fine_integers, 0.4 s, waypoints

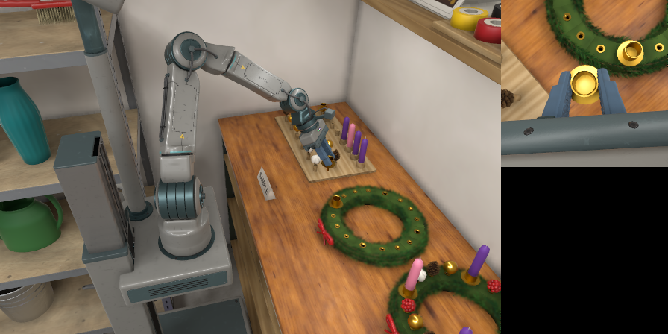R 541 125 152, 45 -35 -82, -62 -79 0, 28. Base. Camera 85 -814 909, 16 78 -61, 97 -22 -2
54118,12518,15154,26701,-9211,8445,2755,0,0,0

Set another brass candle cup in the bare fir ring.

53650,-2818,13181,25137,-11805,7960,2579,-6,0,5
